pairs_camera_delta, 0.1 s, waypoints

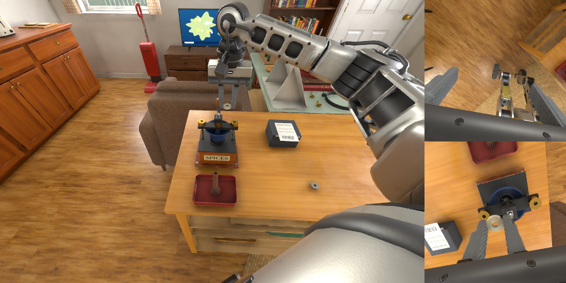R 47 -118 505, 1 70 71, -100 -6 7, 25. L -426 -7 175, 0 70 72, 89 -32 31, 110. Base. Head -27 46. Camera 547, 0 -70 -72

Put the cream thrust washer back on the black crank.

R: position x=-26 y=+9 z=+32 rotation rx=+0.4 ry=-1.8 rz=-1.3 grip=-6 | L: position x=+0 y=+0 z=+0 | base forward=+0 left=+0 turn_left=+0.0 | head pan=+0.2 tilt=-0.1
